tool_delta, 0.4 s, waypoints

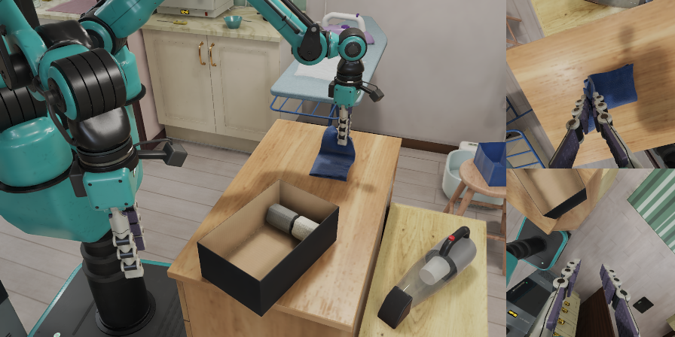R -185 458 459, 0 100 1, 13 0 -99, 40. L 220 646 1059, -1 100 -2, -44 -2 -90, 6. Camera 715, -2 57 82, 100 4 0

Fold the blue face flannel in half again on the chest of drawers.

R500500500 L511566521502499501499
